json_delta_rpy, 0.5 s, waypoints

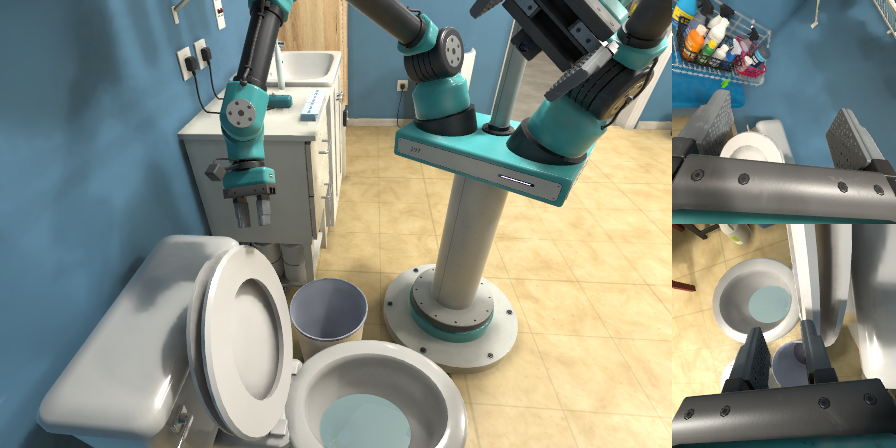R 702 -228 427, 39 44 -81, 55 -82 -19, 33. L 652 189 799, 98 -7 -18, 5 -80 60, 94. Camera 1040 284 868, -60 -52 -61, -64 77 -2

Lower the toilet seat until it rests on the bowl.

{"right": {"position": {"x": 23.1, "y": -20.1, "z": -2.3}, "rotation": {"roll": 1.1, "pitch": -1.0, "yaw": 0.5}}, "left": {"position": {"x": 0.2, "y": 0.0, "z": -0.2}}}
